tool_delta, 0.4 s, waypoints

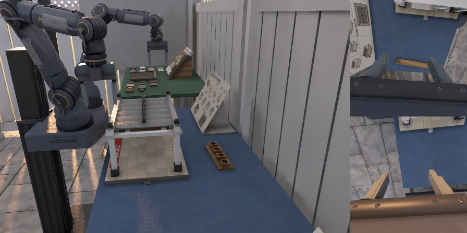R -247 266 861, 0 100 0, 99 0 11, 80. L -102 266 1561, 0 100 0, -99 0 -11, 80. Base. Camera 1428, -1 35 94, 100 2 0

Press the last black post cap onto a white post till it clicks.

done
